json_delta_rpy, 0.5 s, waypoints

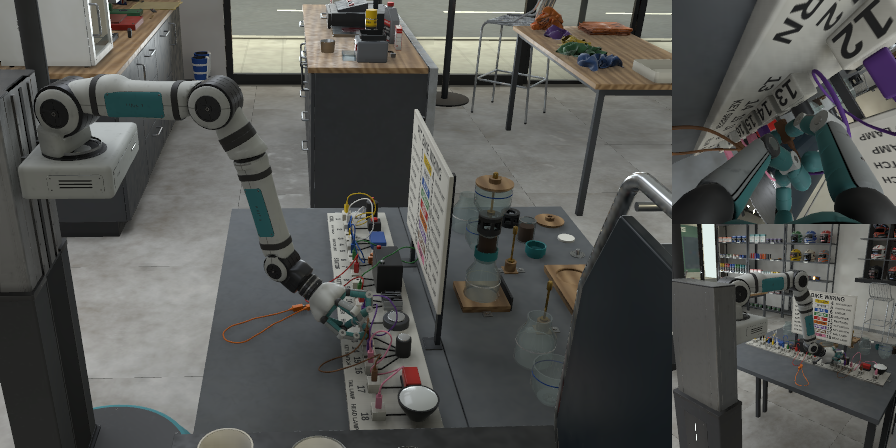R 731 -232 58, 76 -42 -50, 47 -19 86, 38, tips 0 28 100, 11 1 140, 16 21 108, -16 21 108, -13 1 142. Base. Camera 561 -1636 1022, 6 90 -44, 100 -6 2

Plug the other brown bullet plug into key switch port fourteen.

{"arm": {"position": {"x": 0.1, "y": -2.5, "z": -9.8}, "rotation": {"roll": 0.1, "pitch": 0.4, "yaw": 17.4}, "thumb": {"thumb_x": 0.0, "thumb_y": 0.1, "thumb_z": -0.1}, "index": {"index_x": -11.1, "index_y": -3.1, "index_z": -5.5}, "middle": {"middle_x": 0.0, "middle_y": 0.3, "middle_z": 0.4}, "ring": {"ring_x": -0.2, "ring_y": 0.5, "ring_z": 0.6}, "little": {"little_x": 12.0, "little_y": -2.0, "little_z": -6.4}}, "base": {"forward": 0.1, "left": 0.0, "turn_left": 0.0}}
